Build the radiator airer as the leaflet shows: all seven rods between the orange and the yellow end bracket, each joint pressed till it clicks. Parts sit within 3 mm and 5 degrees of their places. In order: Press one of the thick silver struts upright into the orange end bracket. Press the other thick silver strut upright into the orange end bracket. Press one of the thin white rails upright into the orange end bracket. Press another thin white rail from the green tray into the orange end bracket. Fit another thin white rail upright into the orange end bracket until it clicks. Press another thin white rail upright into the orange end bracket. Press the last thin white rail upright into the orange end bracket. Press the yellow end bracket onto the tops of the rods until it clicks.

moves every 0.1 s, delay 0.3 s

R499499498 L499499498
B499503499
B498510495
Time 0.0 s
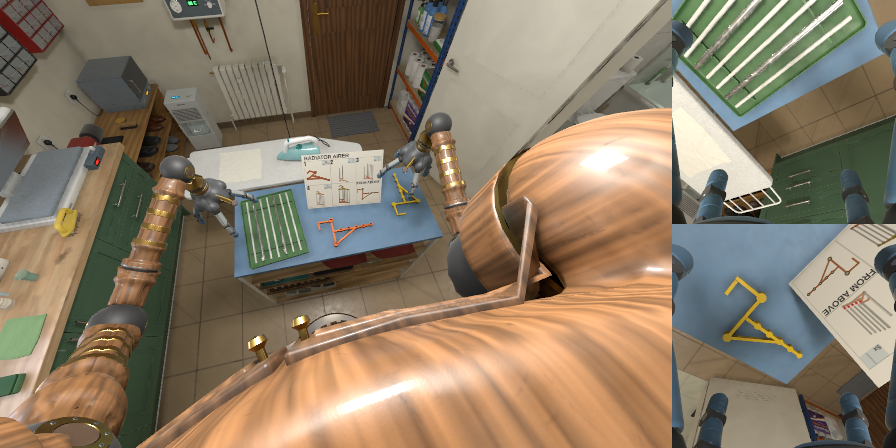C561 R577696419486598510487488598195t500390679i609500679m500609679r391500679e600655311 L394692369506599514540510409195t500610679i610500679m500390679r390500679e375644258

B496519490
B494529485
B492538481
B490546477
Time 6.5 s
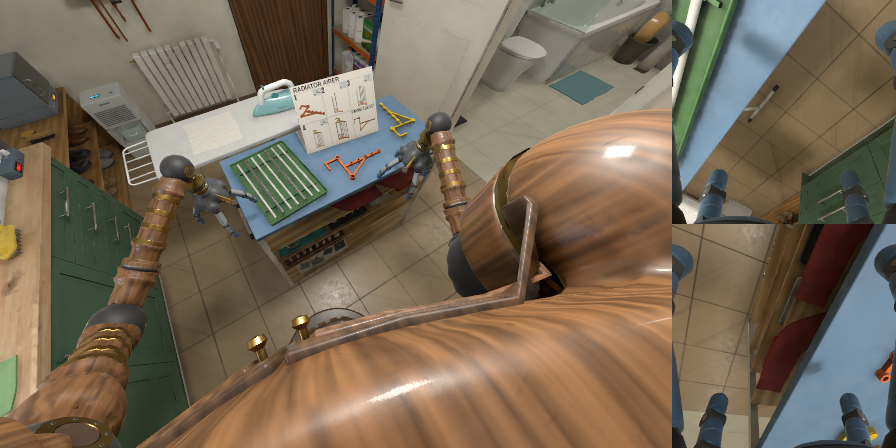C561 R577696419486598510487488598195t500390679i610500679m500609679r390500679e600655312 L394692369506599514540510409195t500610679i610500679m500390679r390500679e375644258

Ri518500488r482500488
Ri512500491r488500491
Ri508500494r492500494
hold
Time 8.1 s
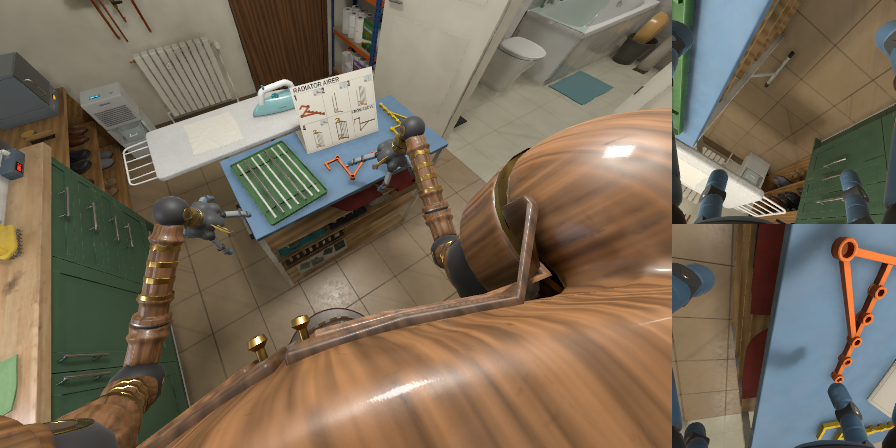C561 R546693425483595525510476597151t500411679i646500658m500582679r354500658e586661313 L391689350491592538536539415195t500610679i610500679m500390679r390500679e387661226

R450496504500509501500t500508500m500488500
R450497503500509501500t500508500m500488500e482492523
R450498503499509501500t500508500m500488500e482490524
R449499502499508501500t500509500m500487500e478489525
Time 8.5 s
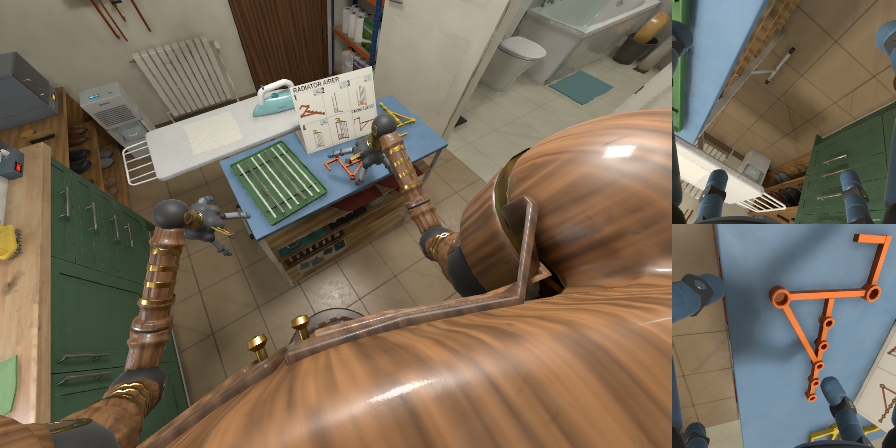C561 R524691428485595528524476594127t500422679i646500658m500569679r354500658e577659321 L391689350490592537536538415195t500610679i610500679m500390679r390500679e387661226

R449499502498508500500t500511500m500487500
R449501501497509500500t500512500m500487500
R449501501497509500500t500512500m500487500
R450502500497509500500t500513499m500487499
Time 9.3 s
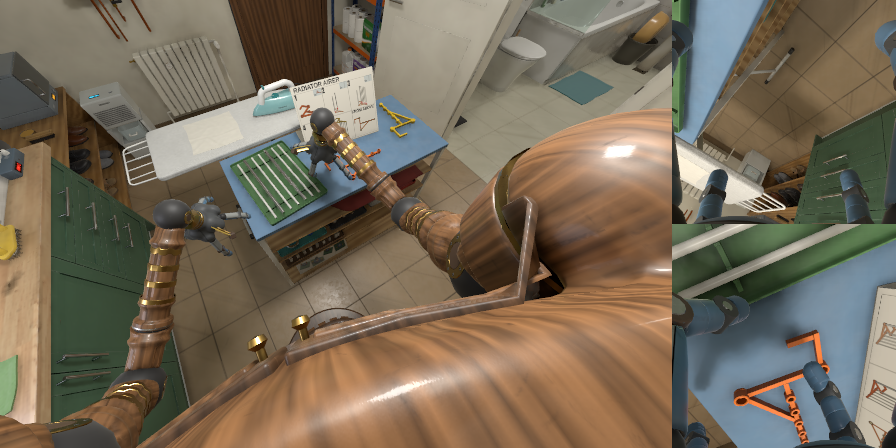C561 R480692430493597523550483585069t500449679i646500658m500538679r354500658e553648343 L391689350490592537536538415195t500610679i610500679m500390679r390500679e388661226

R451506502493511500500t500512500m500494500e450470519
R453507502493512500500t500512500m500494499e447467517
R460508503493512500500t500512500
R469508503493511500500t500503499m500495498
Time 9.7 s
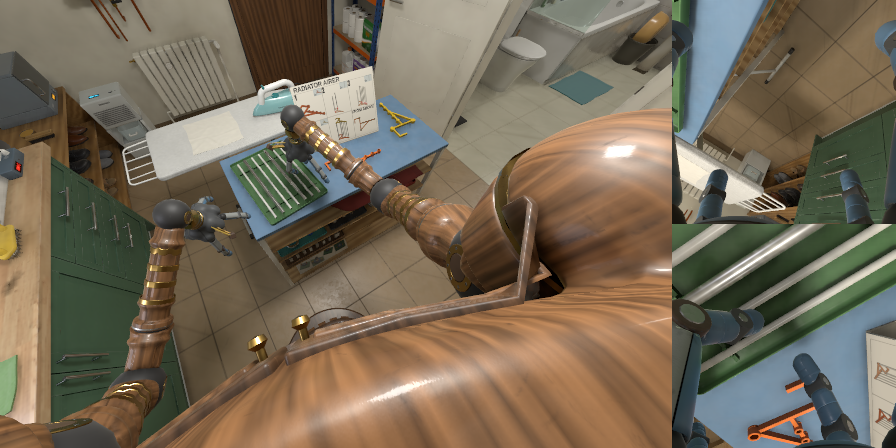C561 R457695431497599515563490577039t500465679i646500657m500524679r354500658e534636352 L391689350490592537536538415195t500610679i610500679m500390679r390500679e388661226

R480508502493509500500t500511493i496500504m500480489r504500504
R491507500495507501500t500504500i501500500m500500501r499500500
R499503500498504501500t500508497i498500502m500491495r502500502
Rt500517490i496500503m500479485r504500503
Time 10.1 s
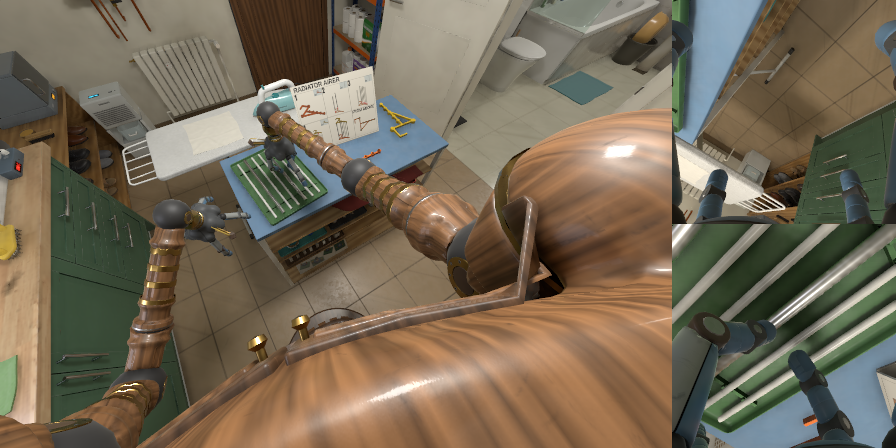C561 R441699432501600504576497565022t500476678i646500657m500518678r354500658e513621356 L391690349491592537536538415195t500610679i610500679m500390679r390500679e388661226

R502499499t500499502i501500499m500507503r499500499
Rt500498502i501500499m500502502r499500499
Rt500491505i504500497m500515508r496500497
Rt500496503m500509505
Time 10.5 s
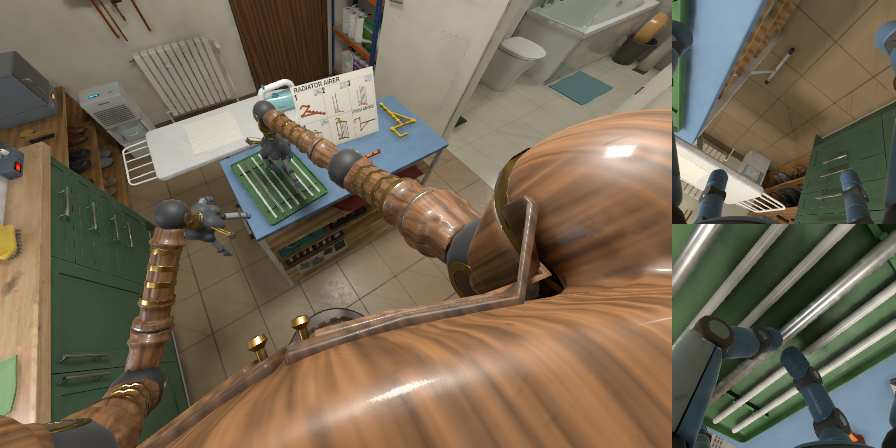C561 R439700432500600500579500561000t500489672i642500661m500503670r358500661e511620356 L391689349491592537536538415195t500610679i610500679m500390679r390500679e388661225

R503498498
L502498498
hold
Ri502500498r498500498
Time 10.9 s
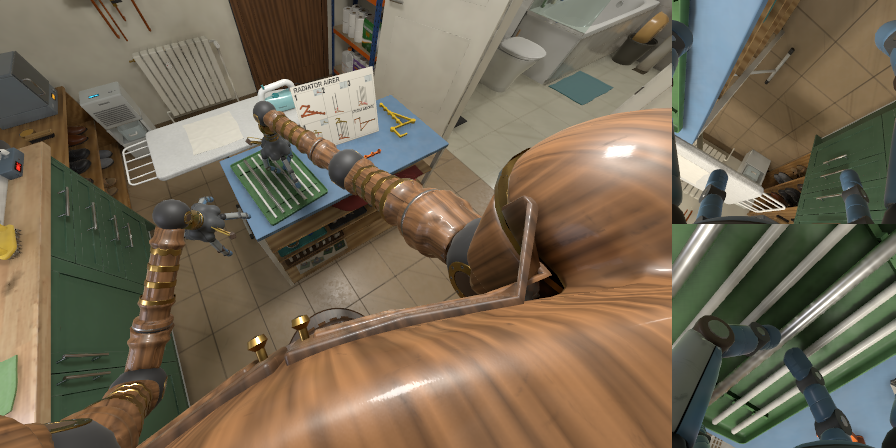C561 R439701432500600500579500561016t500481678i645500658m500517678r355500658e511620356 L391690349491592537536538415195t500610679i610500679m500390679r390500679e388661226

hold
hold
R502506500500501500500
R503512501
R502513500
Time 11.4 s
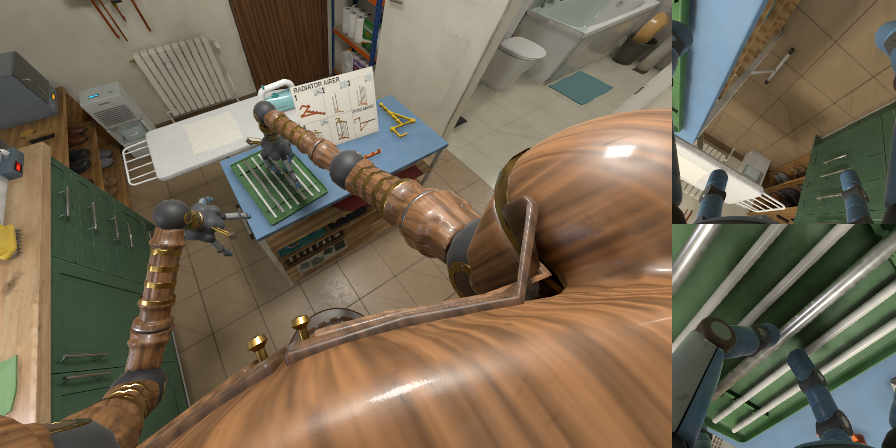C561 R439700432500600500579500561018t500481679i644500659m500518679r356500659e512620356 L392689349491592537536538415195t500610679i610500679m500390679r390500679e388661225

R502511500
R502510499
R502508498
R501504498
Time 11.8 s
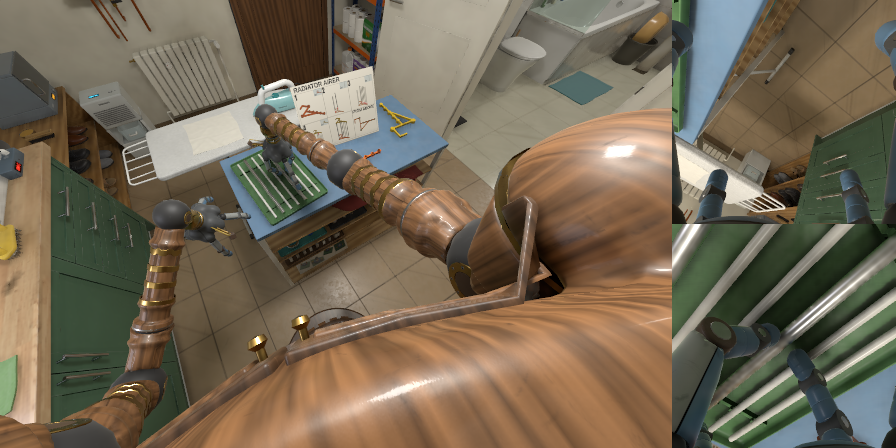C561 R439706433500600500580500560018t500481679i644500659m500518679r356500659e509619356 L392689349491592537536538415195t500610679i610500679m500390679r390500679e388661225

Ri502500498m500502501
Rm500503501r498500498 L501500500
R503501499t500503500m500500501
Rt500505500m500497501
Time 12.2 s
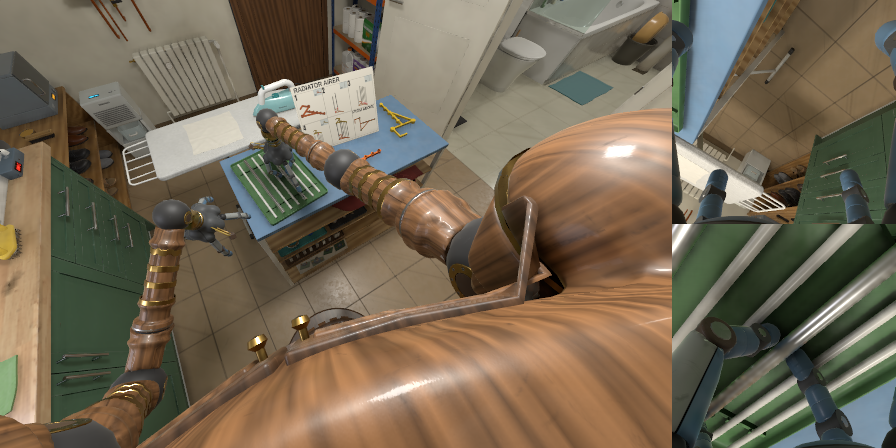C561 R439708433500600500580500560016t500481679i644500659m500517678r356500659e508619356 L391689349491592538536538415195t500610679i610500679m500390679r390500679e388661226

Rt500505500
Rt500502499m500500499
Rt500511493i499500500m500486490r501500500
Rt500520486i496500503m500472480r504500503
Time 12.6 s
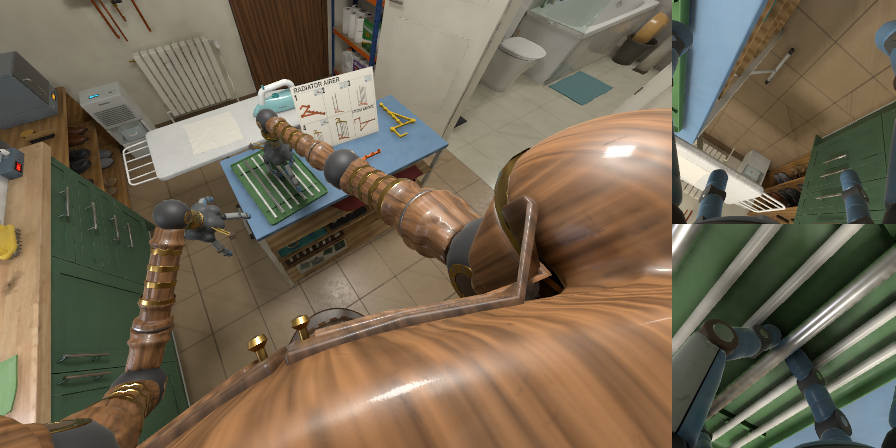C561 R439708433500600500580499560012t500483680i644500659m500515679r356500659e508619356 L391689349491592537536538415195t500610679i610500679m500390679r390500679e388661226

Rt500527481i492500506m500464472r508500507
Rt500526482i490500508m500465473r510500508
Ri488500509r512500510
Ri488500510r510500508
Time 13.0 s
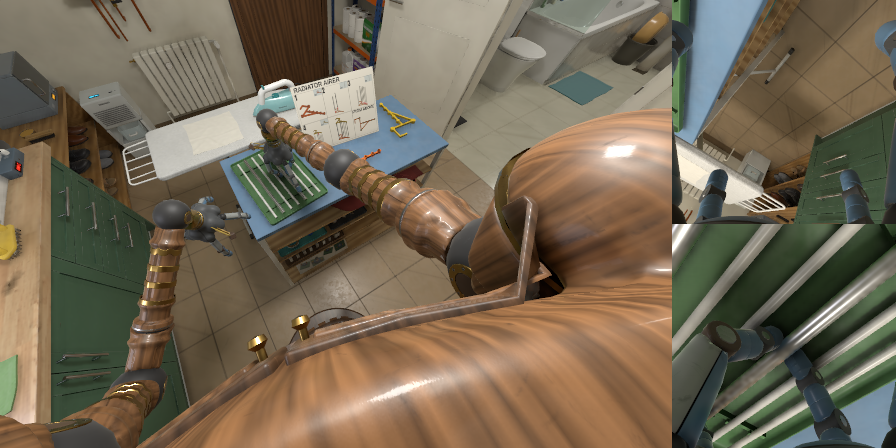C561 R439708433500600500580500560009t500485678i643500660m500514677r356500659e508619356 L391689349491592537536538415195t500610679i610500679m500390679r390500679e388661226

Ri487500510r509500507
hold
Rr508500507
R503498498t500529479m501461468r508500506
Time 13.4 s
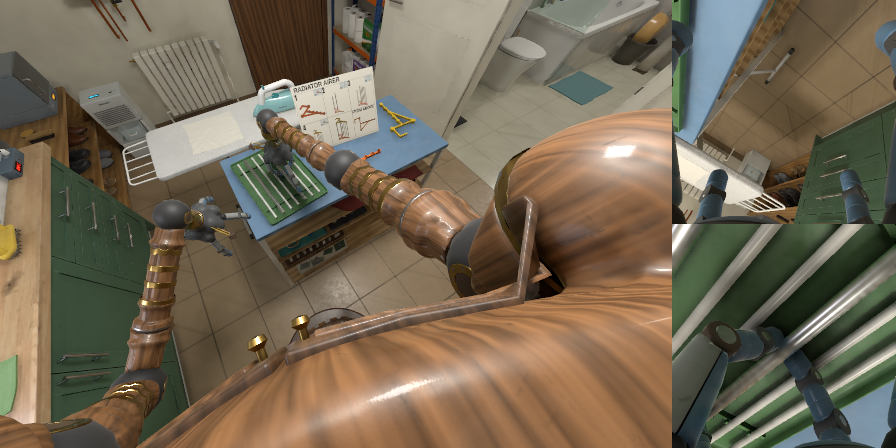C561 R439708433500600501580500561008t500485678i642501661m499514677r355500659e508619355 L391689349491592537536538415195t500610679i610500679m500390679r390500679e388661226

R503486498t500532476m501458463r508499506
R503474499499500500500t500532475m501457462
R506471502502499503500r508500506
R510474504506498507500
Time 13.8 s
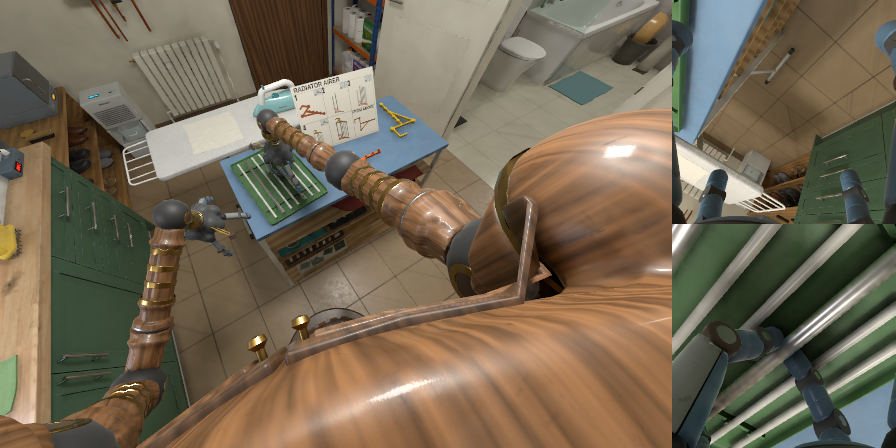C561 R439708433500600501580500561008t500486678i641501662m499514677r355501658e510620355 L391689349491592537536538415195t500610679i610500679m500390679r390500679e388661226

R514475506508497509500e537523498
R521470512510497511500e542523497
R528466517511497513500e544523494
R533466518511497513500e543523490
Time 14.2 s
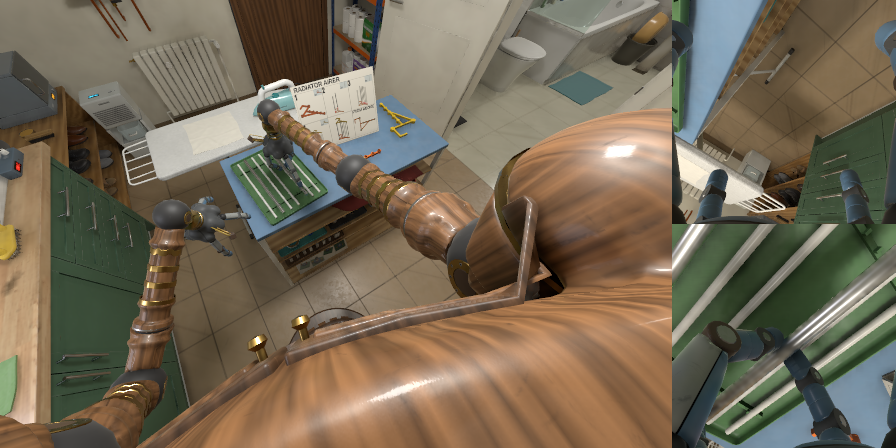C561 R442696434493600507578501562008t500486678i640501662m499513677r354501657e523629355 L392689349491592537536538415195t500610679i610500679m500390679r390500679e388661225

R535466517512496513500e540522488
R537468516512497513500e538522484
R539471515512497513500e534521481
R540474513513497513500e531521477
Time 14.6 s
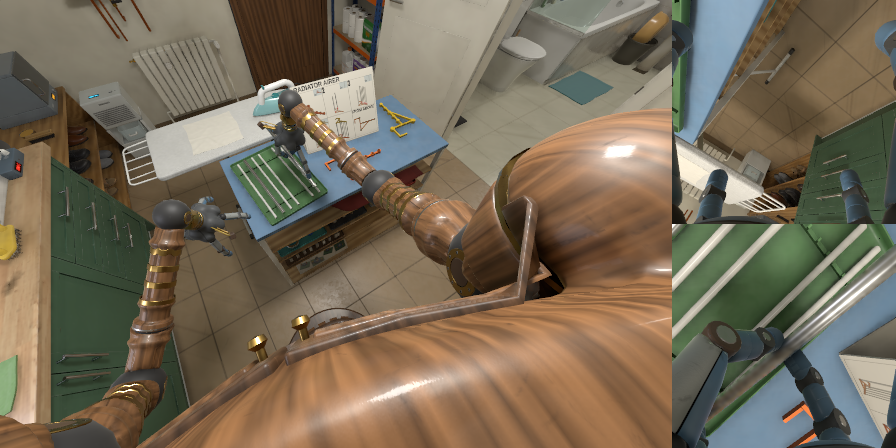C561 R453681442474594523574505567008t500486678i640501662m499514677r354501657e542640350 L391689349491592537536538415195t500610679i610500679m500390679r390500679e388661225

R540477511513498513500e528521475
R540480509512498514500e524520473
R539483507512498514500e521519472
R538486506513498513500
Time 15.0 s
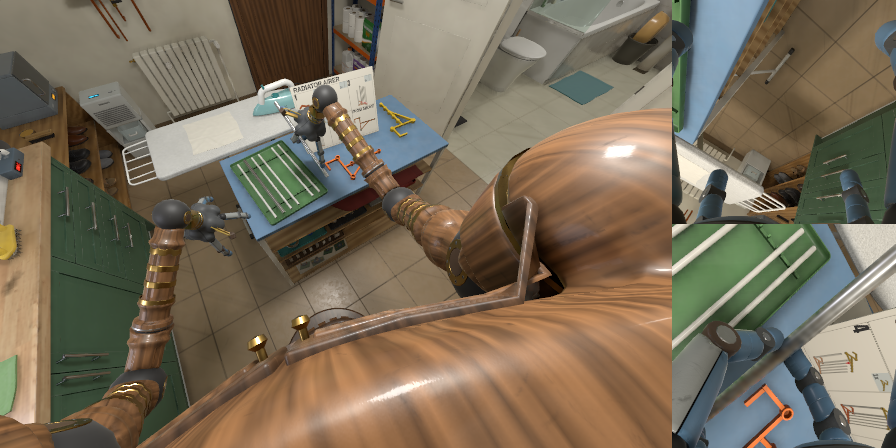C561 R469669449455581538570505571008t500486678i640501662m499514677r354501657e557650340 L391689349491592537536538415195t500610679i610500679m500390679r390500679e388661226

R537488505513498513500
R535491505513498513500
R533493505513498513500
R529495504512499513500
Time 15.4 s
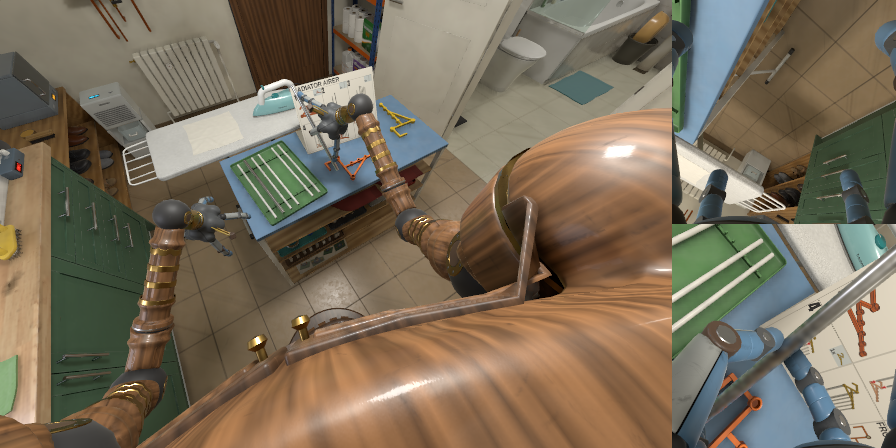C561 R485661453439562550567505574008t500486678i640501662m499514677r354501657e564659326 L391689349491592537536538415195t500610679i610500679m500390679r390500679e388661226

R525496503512499513500
R521498503513499513500
R517500504513499514500
R511501504512499513500
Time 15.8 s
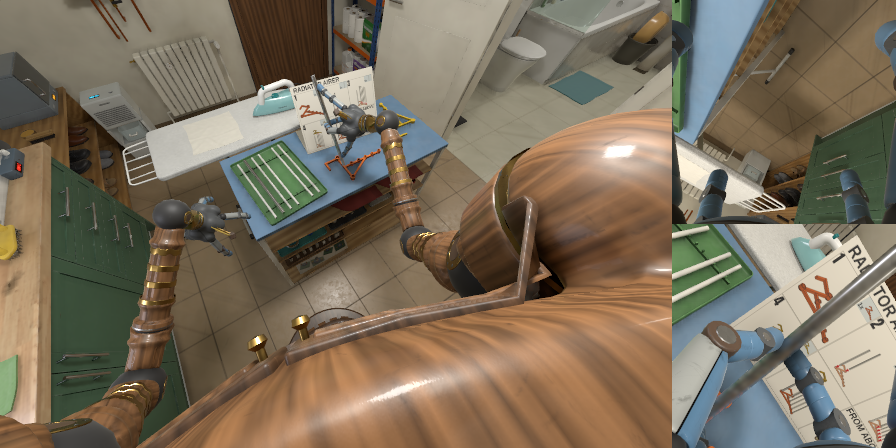C561 R498658456428538558564504577008t500486678i640501662m499514677r354501657e566664316 L391689349491592537536538415195t500610679i610500679m500390679r390500679e387661226

R506502503512499512500
R503502502510500510500
R501502500507500507500
Rm502456461r508499506
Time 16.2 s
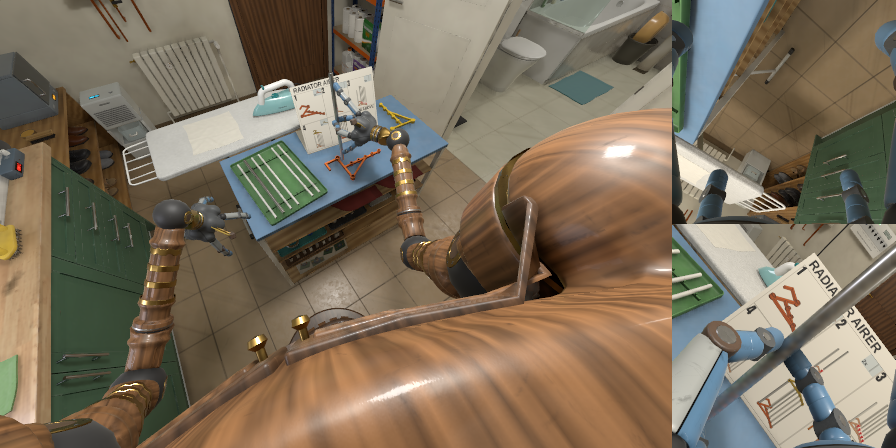C561 R504657458422512561562501579008t500486678i640501662m499514677r354501657e565666312 L391689350490592537536538415195t500610679i610500679m500390679r390500679e387661226

R499499498501500501500
hold
Rr509500508
hold
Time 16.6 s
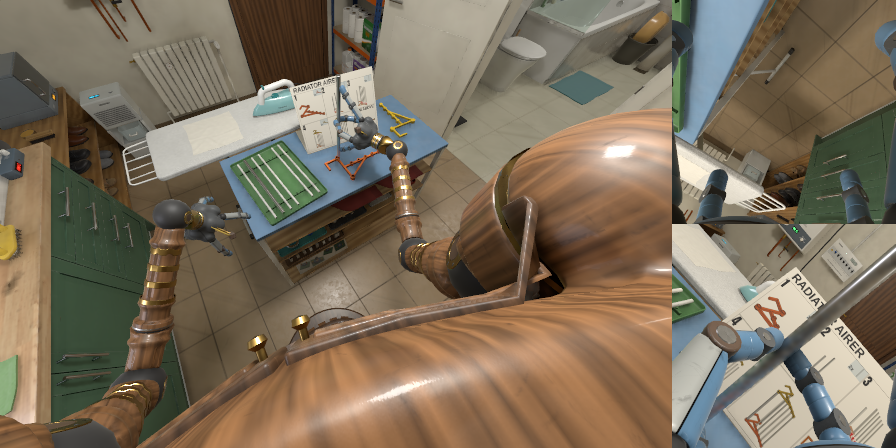C561 R505658459421499562562500579008t500486678i640501662m499513677r354500657e564666311 L391689349490592537536538415195t500610679i610500679m500390679r390500679e388661226

hold
R499498499r508500506
R497498498
hold
Rr509499507
hold
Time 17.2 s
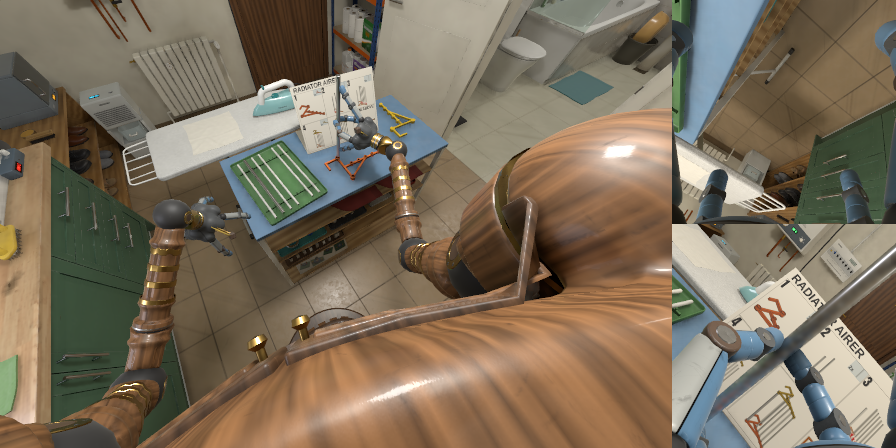C561 R504658459421499562562500579008t500486678i640501663m499513677r354501657e564666311 L391689350490592537536538415195t500610679i610500679m500390679r390500679e388661226

hold
R501500499
R501502500
R501504500
R501504499501500501500
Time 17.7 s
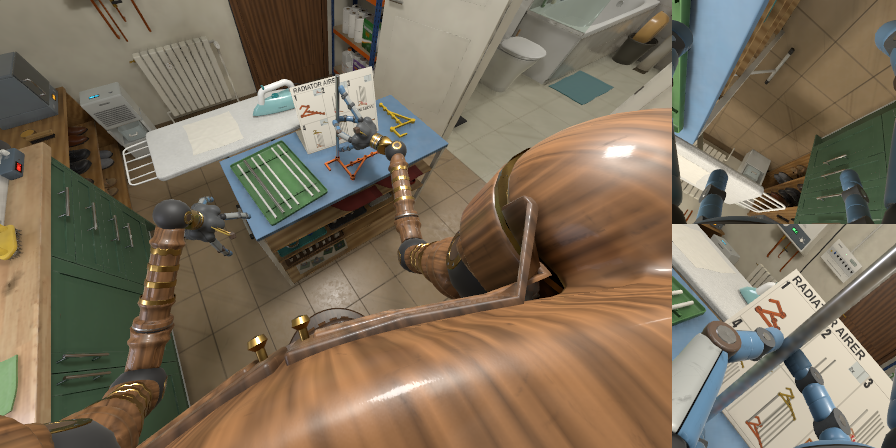C561 R504658459421499562562500579008t500486678i640501663m499513677r354500657e564666311 L391689350490592537536538415195t500610679i610500679m500390679r390500679e388661226

R501504499
R501504499
R501504499
R500504499
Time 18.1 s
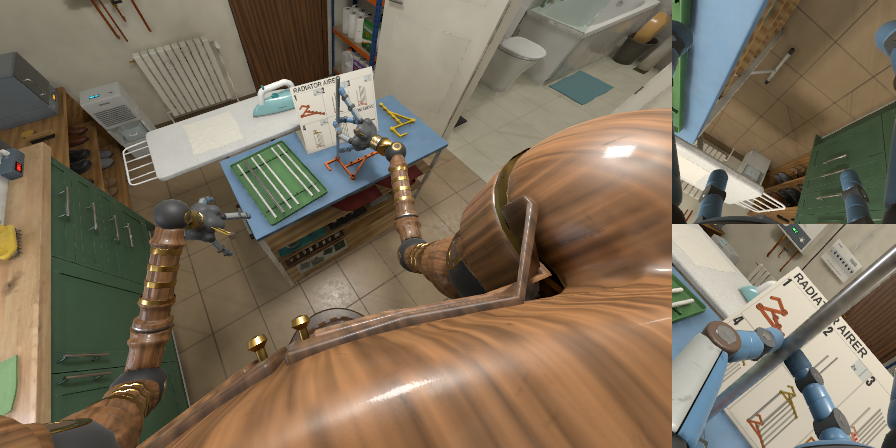C561 R504660459421498562562500579008t500486678i640501663m499513677r354500657e564666311 L391689350490592537536538415195t500610679i610500679m500390679r390500679e388661226

R500505499
R500504499
R500504499
R500505499
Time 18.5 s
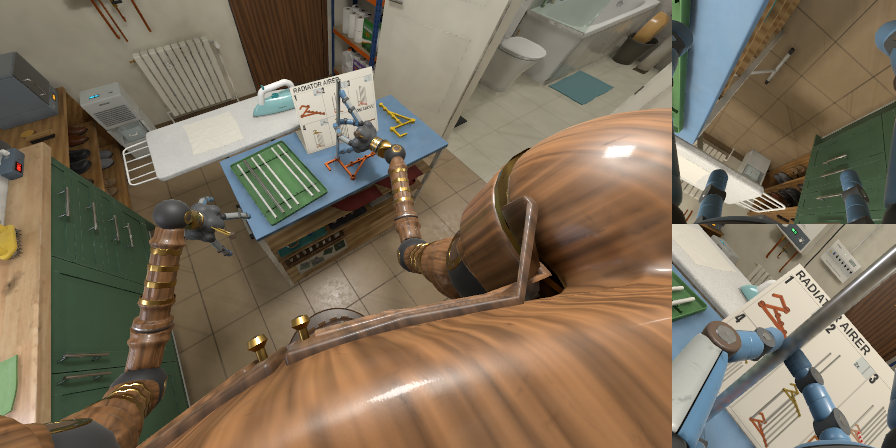C561 R505662459421498562562500579008t500486678i640501663m499513677r354500657e564666311 L391689350490592537536538415195t500610679i610500679m500390679r390500679e388661226

R501505498
R500506498r510500508
R500508499
R500510499
